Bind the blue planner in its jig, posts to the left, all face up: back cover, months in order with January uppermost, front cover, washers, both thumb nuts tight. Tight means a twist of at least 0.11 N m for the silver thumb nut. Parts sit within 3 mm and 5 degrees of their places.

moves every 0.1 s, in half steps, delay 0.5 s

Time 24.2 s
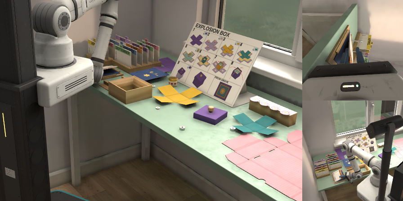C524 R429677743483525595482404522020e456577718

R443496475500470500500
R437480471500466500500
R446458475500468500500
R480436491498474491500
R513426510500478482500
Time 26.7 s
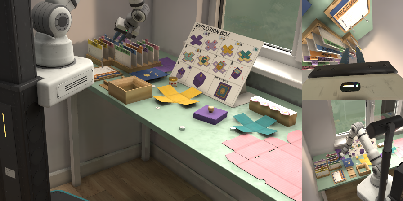C524 R462645761452573548413462470020e457527691

R580506543500476469500
R573516541500478469500
R553540529499484477500
R528564515500490487500
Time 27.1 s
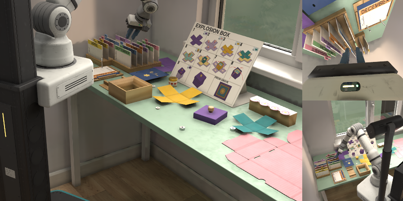C524 R478644770461583540413482454020e459532694

R509576505
R501574502
R499562498
R499546498
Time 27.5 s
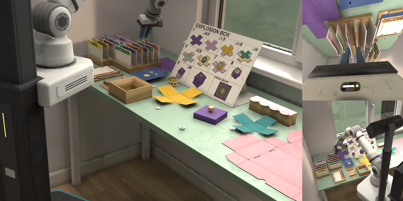C524 R493648778473590534419498441020e463541699

R500524500
hold
hold
hold
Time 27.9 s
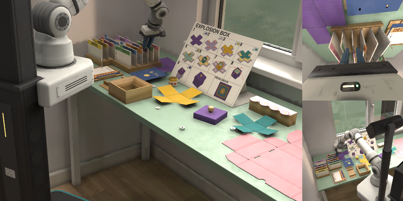C524 R494663779474591533420500439020e466551703

hold
R500500500500500500480
hold
hold
hold
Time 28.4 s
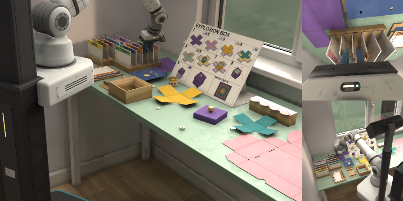C524 R494666779474591534420500440020e466553704

hold
hold
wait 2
R502484499
R502464499
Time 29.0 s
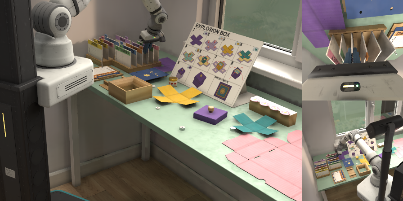C524 R494666779474591533420500440003e466553704

R500432500
R501410502
R498394501
R497388500501502502500
R488394495501506507500
R479408487502512514500
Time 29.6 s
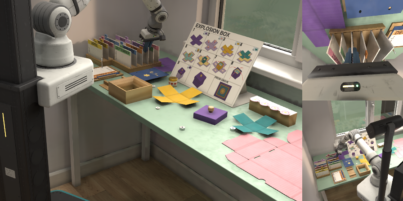C524 R494661779474591533420499440003e465549702

R465442480504520523500
R457472476505526527500
R453492474504528530500
R454496473504526530500
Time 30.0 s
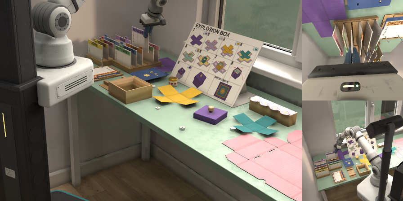C524 R494640779475590535419500441003e460536696

R454496473506526529500
R454496473506526529500
R453496474504528530500
R454498473504528530500
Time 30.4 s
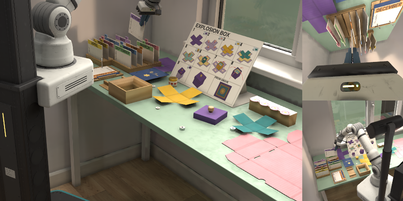C524 R486630775466585541412488453003e458527690

R455498475504526530500
R457500473506526529500
R457504473506526529500
R454506473503528529500
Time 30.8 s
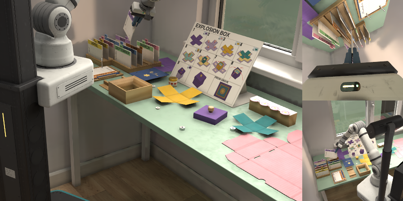C524 R476629769458575551409470470003e456523686

R454510473503526529500
R454514473504526530500
R456518472506526529500
R456522472506528529500
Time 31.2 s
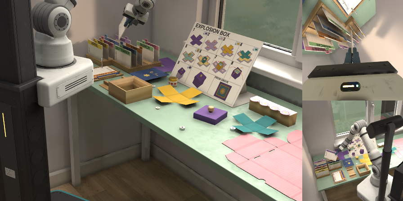C524 R467629764455564563413452486003e455520683

R454526470506526529500
R454532470504526530500
R454538470504526530500
R453542471503526529500
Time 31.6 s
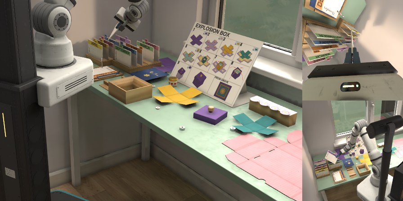C524 R458631759456552573424435501003e455519683

R453548471505526527500
R453552469506528529500
R453554469504528530500
R456554469503526529500
